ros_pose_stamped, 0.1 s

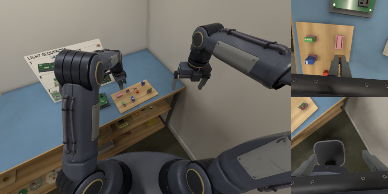R 403 -190 251, 0 0 -100, 0 -100 0, 110. L 554 154 81, 1 0 -100, 86 52 0, 4. Camera 47 -1 651, 60 0 -80, -1 -100 0
right_pose: {position: {x: 0.4028, y: -0.1903, z: 0.2515}, orientation: {x: -1.000, y: 0.000, z: 0.001, w: 0.001}}
right_gripper: {position: 0.1100}
left_pose: {position: {x: 0.5536, y: 0.1537, z: 0.0806}, orientation: {x: 0.491, y: 0.871, z: 0.001, w: 0.003}}
left_gripper: {position: 0.0043}

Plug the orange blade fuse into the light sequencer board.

right_pose: {position: {x: 0.4029, y: -0.1904, z: 0.2515}, orientation: {x: -1.000, y: 0.000, z: 0.001, w: 0.000}}
left_pose: {position: {x: 0.5280, y: 0.1989, z: 0.0821}, orientation: {x: 0.494, y: 0.869, z: -0.001, w: -0.002}}
left_gripper: {position: 0.0000}
